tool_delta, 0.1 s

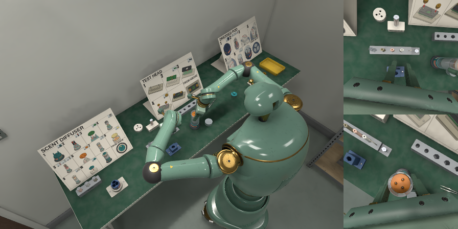R 83 1131 851, -32 95 3, 13 1 99, 53. L -80 1087 721, -16 94 31, 89 0 46, 24. Base. Camera 2090, -4 79 61, 100 6 0

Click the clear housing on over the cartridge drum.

R498501504500500500480 L500500500 B500500500
